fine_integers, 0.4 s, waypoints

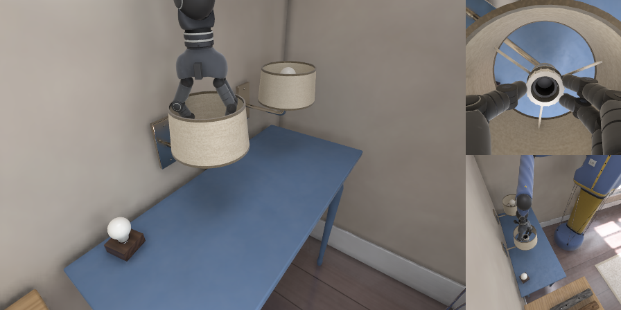R 943 -75 1057, -1 1 -100, -98 -19 0, 48, tips 0 -35 176, 15 36 178, -15 35 178. Base. Camera 733 448 1323, 23 -81 -54, -97 -25 -3
94306,-7475,105668,-24219,19992,139,4759,0,-3486,17634,1517,3586,17779,-1517,3461,17767,0,0,0

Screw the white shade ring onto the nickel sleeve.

94401,-7849,105489,-13921,28169,73,3257,0,-2274,17332,1517,2507,17578,-1517,2479,17581,4,1,2
